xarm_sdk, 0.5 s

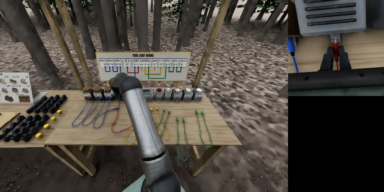R 725 -101 49, 22 -15 -96, -54 -84 0, 11. Head -33 39. Camera 4 104 665, 65 -42 -63, -54 -84 0
arm.set_servo_cartesian([724.8, -101.0, 48.8, 179.8, -15.5, -32.9])
arm.set_gripper_position(88)
head.move(-32.8, 38.9)

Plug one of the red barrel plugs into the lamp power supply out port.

arm.set_servo_cartesian([742.0, -112.9, 49.3, 180.3, -17.0, -33.0])
arm.set_gripper_position(3)
head.move(-32.9, 38.9)
